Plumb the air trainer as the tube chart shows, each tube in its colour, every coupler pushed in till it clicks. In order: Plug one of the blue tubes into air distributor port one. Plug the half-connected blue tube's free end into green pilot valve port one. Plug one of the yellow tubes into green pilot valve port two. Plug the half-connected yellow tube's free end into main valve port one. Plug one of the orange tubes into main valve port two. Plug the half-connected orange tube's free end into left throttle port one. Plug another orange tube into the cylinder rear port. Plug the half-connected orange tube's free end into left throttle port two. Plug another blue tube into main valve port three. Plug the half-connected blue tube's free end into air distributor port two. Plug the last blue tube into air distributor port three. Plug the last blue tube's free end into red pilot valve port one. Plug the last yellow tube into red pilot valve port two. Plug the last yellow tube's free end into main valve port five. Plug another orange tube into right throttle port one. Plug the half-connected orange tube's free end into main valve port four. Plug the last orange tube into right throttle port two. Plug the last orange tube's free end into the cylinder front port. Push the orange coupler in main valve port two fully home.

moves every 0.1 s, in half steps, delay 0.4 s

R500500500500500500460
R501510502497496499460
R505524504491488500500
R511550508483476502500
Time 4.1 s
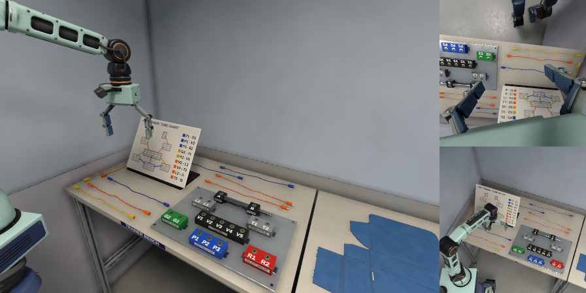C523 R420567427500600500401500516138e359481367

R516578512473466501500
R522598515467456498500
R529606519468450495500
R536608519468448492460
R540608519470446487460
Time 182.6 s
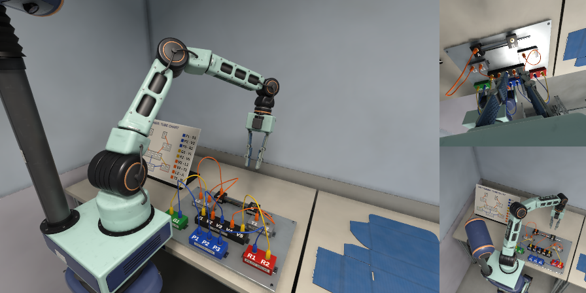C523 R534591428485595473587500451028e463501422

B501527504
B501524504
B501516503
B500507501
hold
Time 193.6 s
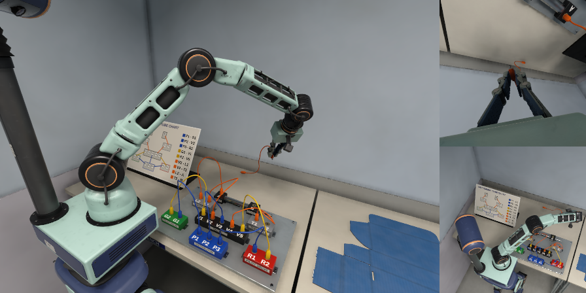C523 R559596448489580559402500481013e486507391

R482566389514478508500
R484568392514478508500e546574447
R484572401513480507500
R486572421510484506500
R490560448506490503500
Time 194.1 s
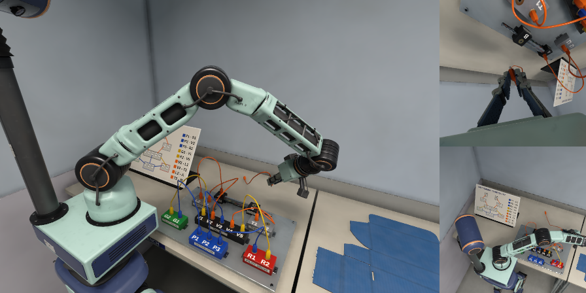C523 R553612418472569567408500461013e497519373

R495540475503494501500
R498518492
hold
R500502500
hold
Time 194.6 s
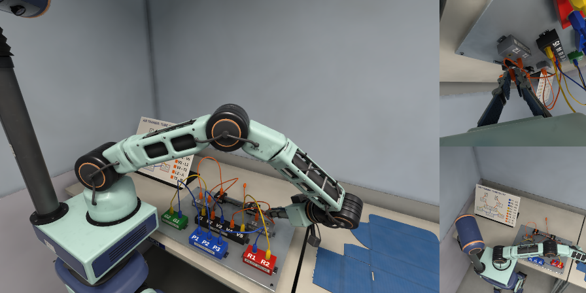C523 R550628399460561569414500450013e506537363

hold
hold
R498504501496500509500
R498506501492500518500
R501508502494500515500
R501508502
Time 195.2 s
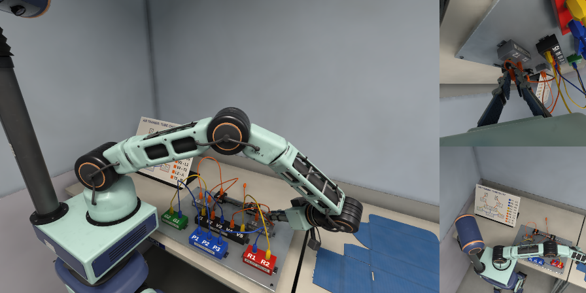C523 R550629399460561568414500450013e506537363

R500512500
R500516500
R500516500
R500512500
R500510500
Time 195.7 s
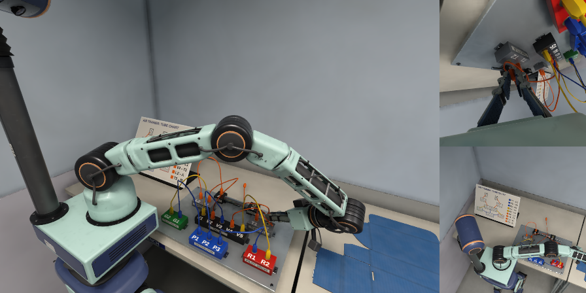C523 R550632399455560566414490450013e508543365

R500512500
R500512500
R500516500
R500522500
R500524500
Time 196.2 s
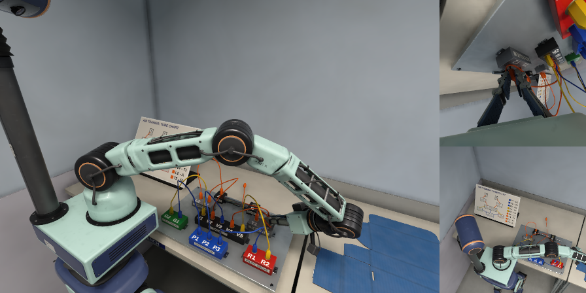C523 R550635399455560566414490450013e509545364

R500522500
hold
R500506500
R500500500
R500498500
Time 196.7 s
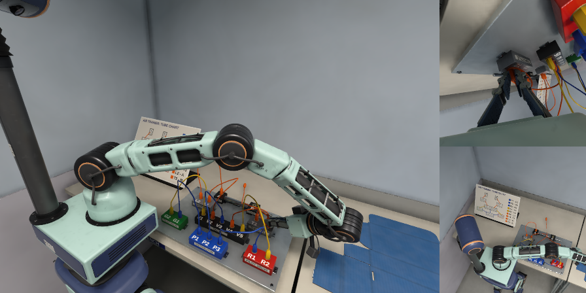C523 R550637399454559567414491449013e509548364

hold
hold
R500498500500500500515
hold
hold
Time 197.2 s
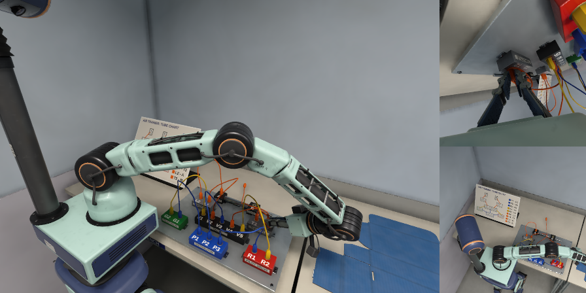C523 R550637399455560566414490450013e509546364

hold
hold
hold
R503494494
R511482483
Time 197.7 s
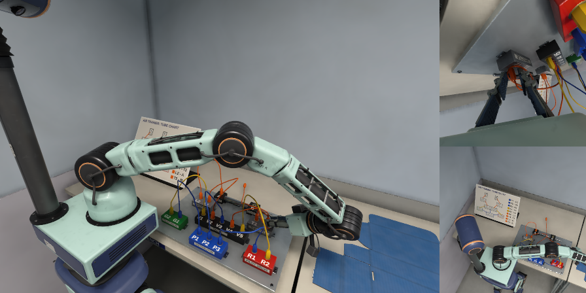C523 R550637399455560566414490450028e509546364

R521466472497502499500
R531454465496506497500
R546452475488518495500
R560466501475536491500
R567478522464548488500
R563486531460554490500e468410566
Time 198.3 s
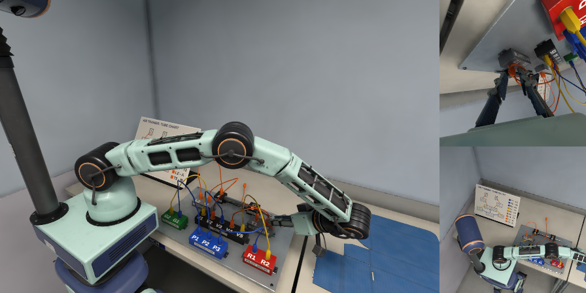C523 R554630394457562566413490452028e508545362

R552488535460558494500
R534490536464560497500
R518490536468560500500
R503488535470562503500
R493488536473564506500
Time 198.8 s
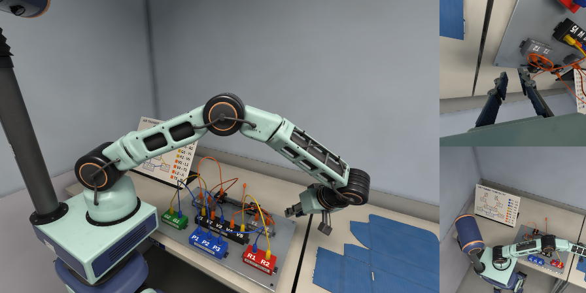C523 R570624399489583555401488497028e501525374

R485490538477564508500
R476490536479564512500
R470492537483564514500
R467492539485564515500
R465494540488564516500e464506575
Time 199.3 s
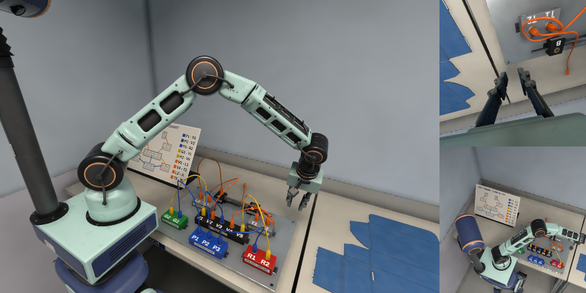C523 R571621408511595530417492555028e488510395

R464496543489566517500e470514574
R466500546490566519500
R469502547494564522500
R468504550496564523500
R468506554499564523500
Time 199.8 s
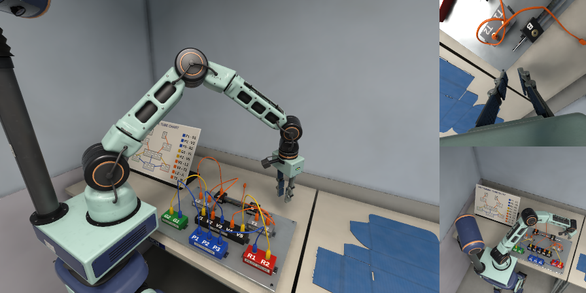C523 R562619419509599511465493594028e478508415

R467508557501564522500
R469510556504562523518
R470510558508562523500
R473510558512564521500
R472512561513564520500e501512511
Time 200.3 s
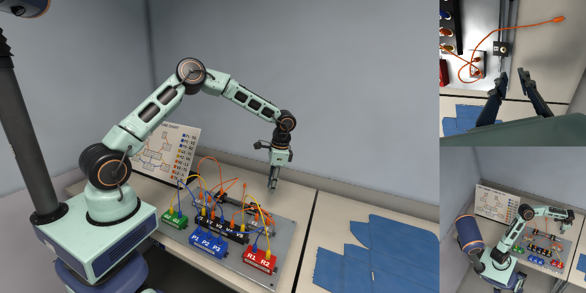C523 R553620433493600506527496596028e477516426

R471514564517562518500
R474514565519562517500
R474514565519562514500
R475518566523562512500
R473522567524562510500
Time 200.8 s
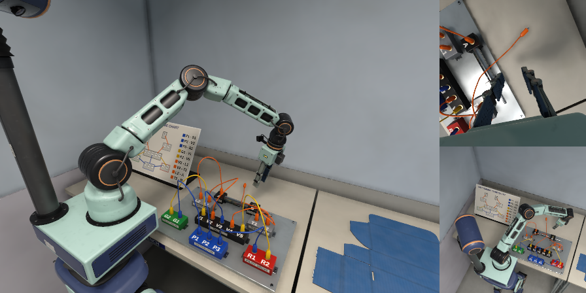C523 R545623450483595524577498564046e478520429

R475526566523560505500e468480508
R478532563523558504500e470484512
R479540557522554502500e479492512
R486544540515540498500
R488540520508524498500
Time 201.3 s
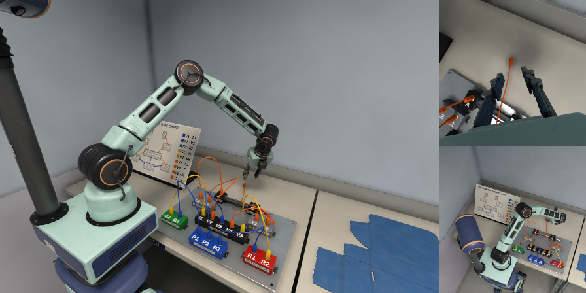C523 R539629468495586551600500510046e472515430

R495526507504510498500
R499512503
hold
R500500500500500500500
hold
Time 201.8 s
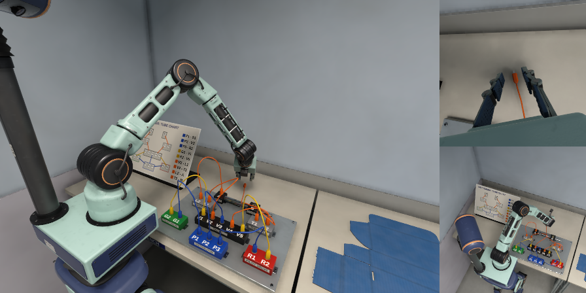C523 R535639478513579560597500478046e469516433

R500502500500500500482
R502506499
R502516499
R500524500502500499500
R500530500
R500532500
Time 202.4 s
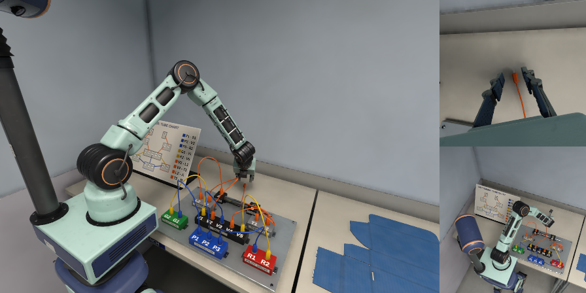C523 R535640478514579560597500477037e470516434

R500528500
R499520498
R499510498500502500478
R500504500
hold
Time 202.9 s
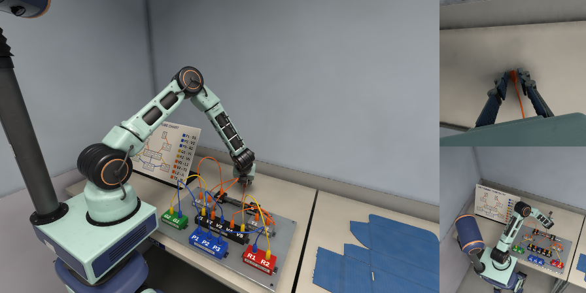C523 R535647478514579560597500478028e473521435

hold
hold
hold
R502492499
R502474499
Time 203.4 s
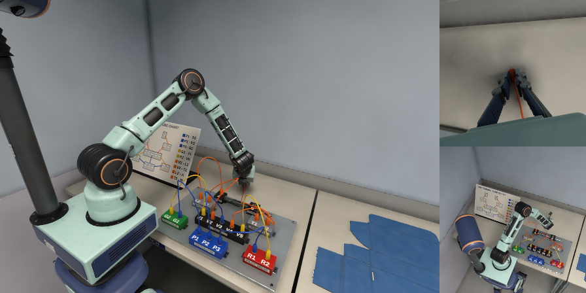C523 R535648478514578560597500477014e473522436

R499458498496498502500
R500448491492496502500
R500458479481492503500e472474499
R499480462465486508500e470494516
R503488448452480508500e469510531
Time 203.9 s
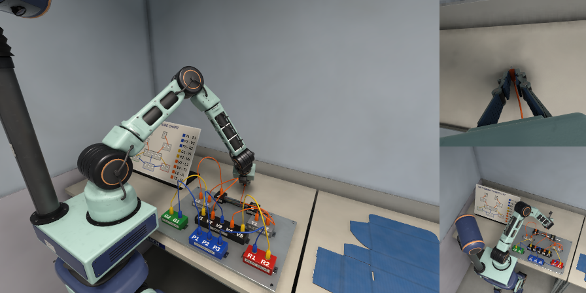C523 R535643477514579559597500477013e471518434

R507482439444478506500e466520542
R510462435438480504500e463524545
R513440433437482503500e463528545
R514424435436484501500
R514418435436484499500
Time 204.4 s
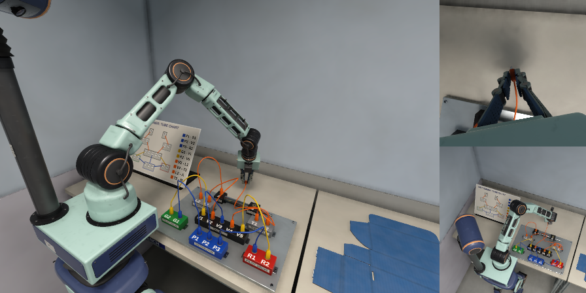C523 R536635466503595531600500491013e463517439

R512430439436484496500
R508456443438482495500
R503484448437482494500
R497512454435482490500
R495538457441482489500
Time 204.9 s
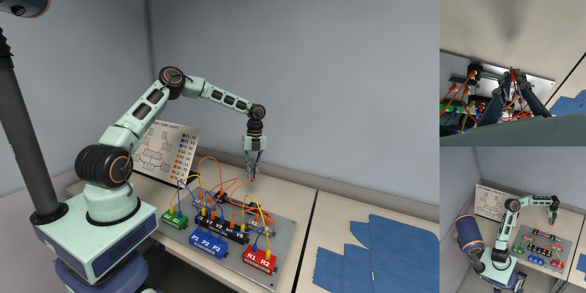C523 R539616448502597474600500507013e455524449

R493564463449484490500
R496568472463490491500
R498554488479494495500
R498532496
R499514498
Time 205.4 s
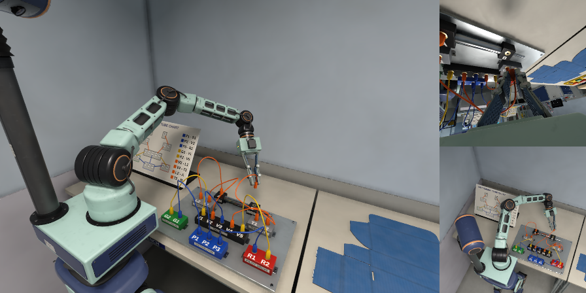C523 R539621436517569430597500523013e447546462

hold
hold
hold
hold
hold
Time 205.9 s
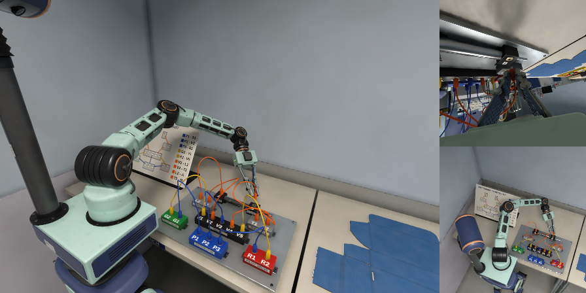C523 R539629434520562424597500526013e446555464

R499506498
R500514496
R501518497
R500518500
R500516500
R500512500
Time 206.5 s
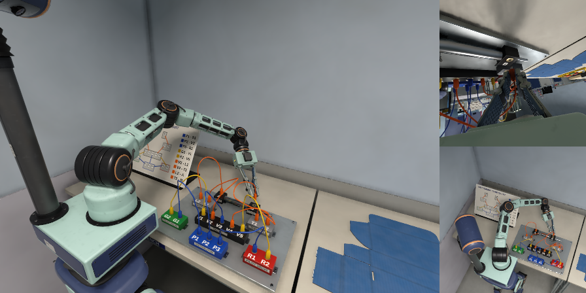C523 R538631434520562424597500526013e446555464

R501512502
R501512502
R500514500
R500516500
R500520500
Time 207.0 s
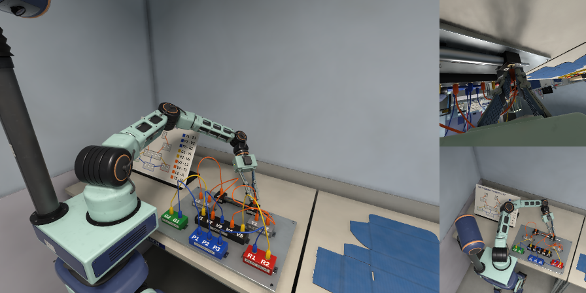C523 R539634434520562424597500525013e446558464

R500524500
R500524500
R500514500
R500508500
R500500500
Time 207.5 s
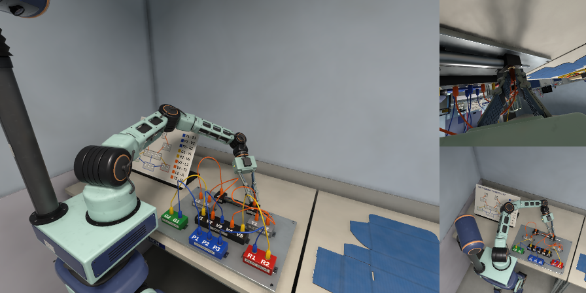C523 R539637434520561423597500526014e447560464

hold
hold
R498500501500500500514
hold
hold
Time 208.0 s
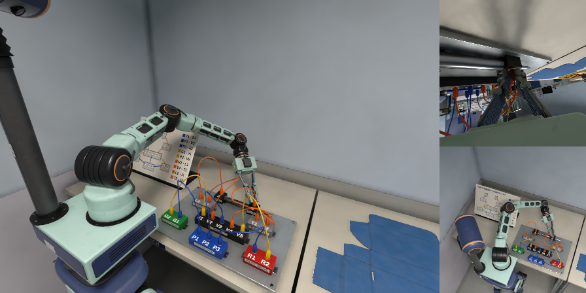C523 R539637434520562424597500526013e447559464

R502498499
hold
hold
R498492508
R495480519
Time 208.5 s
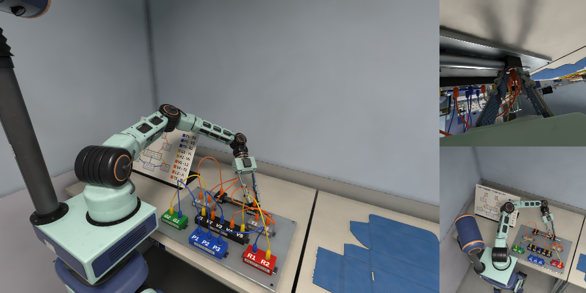C523 R538637434520562424597500526028e447559464

R490460535e489490501
R484438550
R481414549
R480392529503500501500
R480382513
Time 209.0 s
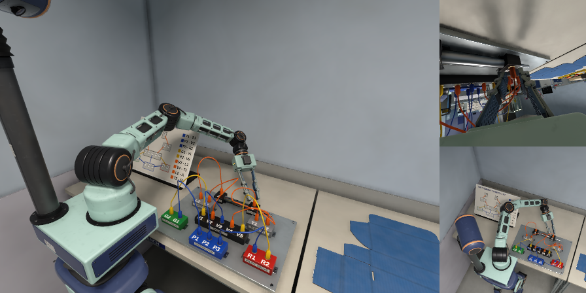C523 R537632438520562424597500526028e445558464

R479382507503502501500
R483404507
R489434504501500502500
R496464502
R498486501
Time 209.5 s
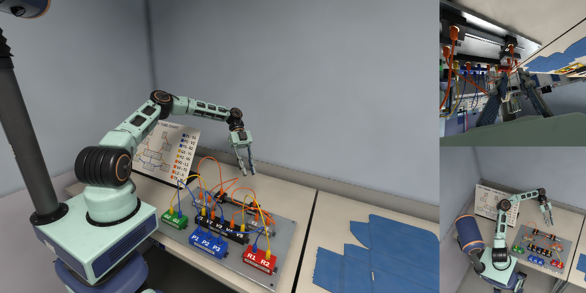C523 R532603446520564426597500526028e439542462

hold
hold
hold
R495520503
R488540502503504501500
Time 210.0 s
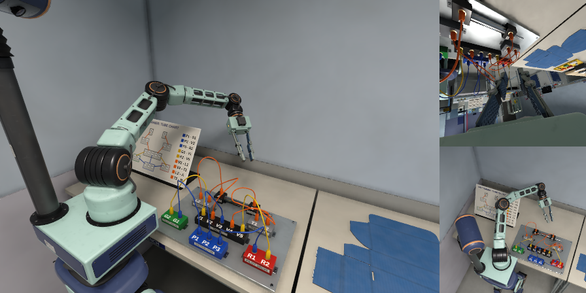C523 R530593447520564426597500526028e438536460

R476566490505516502500
R467584473505530502500e510536510
R460596453504546500500
R455600440504558500500
R450598430504566500500
R449584432504564500500
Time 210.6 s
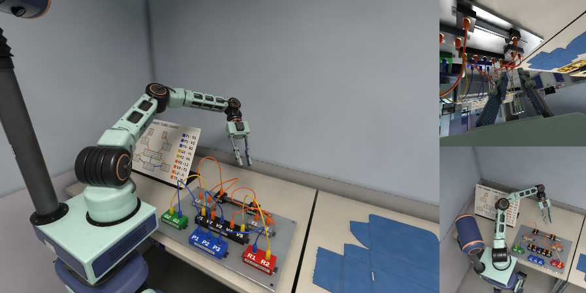C523 R526604445513566426598500518028e439542462

R448548444506552499500
R450510455506538499500
R453474469504522498500
R458456478502510499500
R474470489
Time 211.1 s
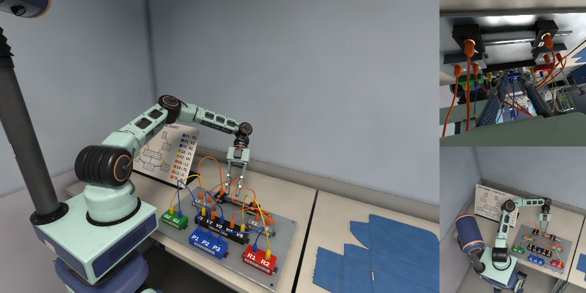C523 R513629428473569432593500463028e450550462

R489494497
hold
R500502500
hold
hold
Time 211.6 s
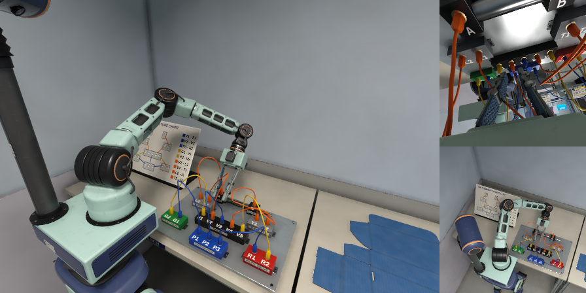C523 R503624422465571439587499450028e445542461

hold
R499504498
R497510495
R493518488
R490524482
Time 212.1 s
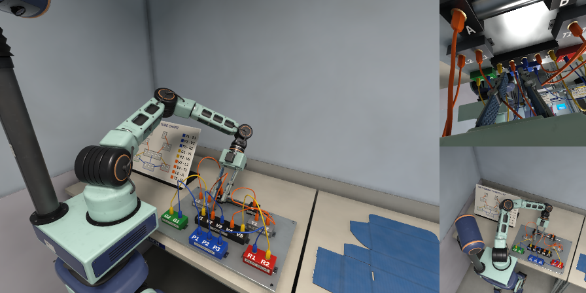C523 R503624422465571438587500450028e446543461

R488530479502502499500e496514505
R487532477
R487530477500500500500
R489526481
R493520488
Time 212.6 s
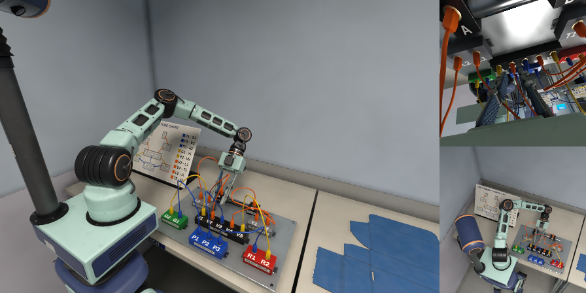C523 R501629419465571439587500450028e445545462

R495512491
R497506495
R499502498
hold
R500500500500500500479
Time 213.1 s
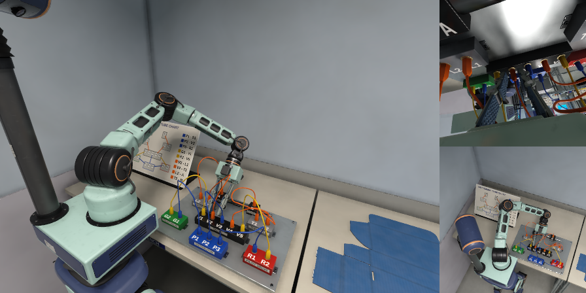C523 R498636414464571439586500450028e444547462

hold
hold
hold
hold
hold
